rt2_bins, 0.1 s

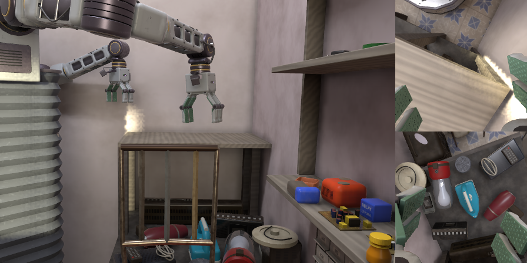R 470 -519 918, 3 -6 -100, -22 97 -7, 94. L 541 46 950, 0 -1 -100, 0 100 -1, 112. Camera -339 -1264 1016, 72 68 -12, 69 -73 2

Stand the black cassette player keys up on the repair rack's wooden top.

0 133 130 122 124 127 134 41 126 127 126 127 128 128 0
